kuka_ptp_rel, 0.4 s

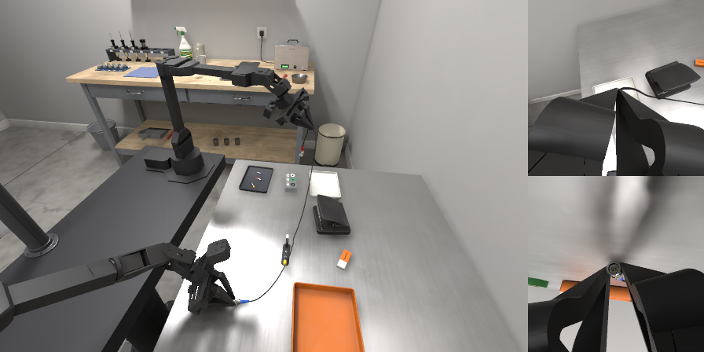R joints 62 37 84 -56 50 73, 433 -42 867, 71 -1 -70, -28 92 -29, 13. L joints 5 0 92 -4 44 162, 561 440 1104, 70 -1 -71, -30 -91 -29, 1. Camera 576 -293 1478, -18 76 -63, 98 22 -1

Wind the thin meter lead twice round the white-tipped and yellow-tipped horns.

R: GRIP(2.5)
L: PTP_REL {A1 -3.36, A2 -0.49, A3 10.99, A4 -0.43, A5 -10.71, A6 0.06}
L: GRIP(0.0)
